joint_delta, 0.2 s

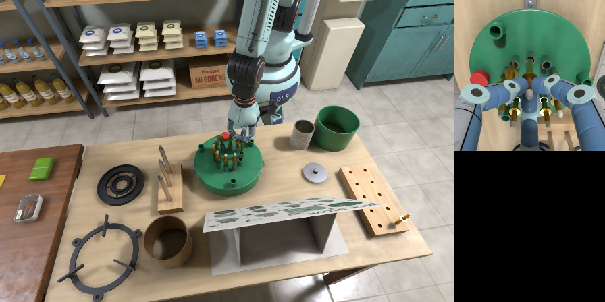R joints 51 25 125 8 28 -6, 242 -311 179, 0 0 -100, 61 -79 0, 4, tips 0 -10 146, 9 5 146, -8 5 146. Torso joints 317. Base. Camera 654 -610 766, -52 30 -80, 52 86 -1

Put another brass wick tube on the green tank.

R497506494487503515498t500514492i481489487m519489486 B500500500
